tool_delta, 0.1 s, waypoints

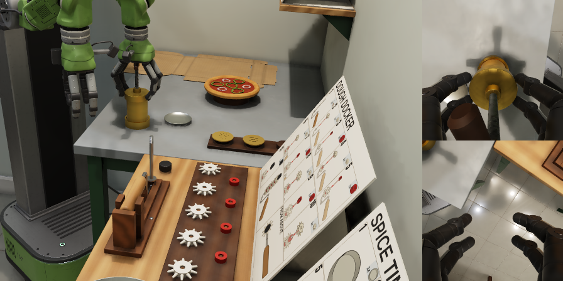R -270 455 1006, 0 100 0, 40 0 -91, 55, tips 19 -36 147, 18 36 147, -18 36 147, -18 -35 146. L -173 504 1228, 0 100 0, -98 0 20, 59, tips 19 38 146, 18 -37 146, -18 -36 146, -18 37 146. Base. Camera 605, 3 46 89, 100 -6 0

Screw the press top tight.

R500499499500500501499i500499499m500500500r500500500 L500500500500500428503t500501500i500500500m500499500r500501500 B501500500
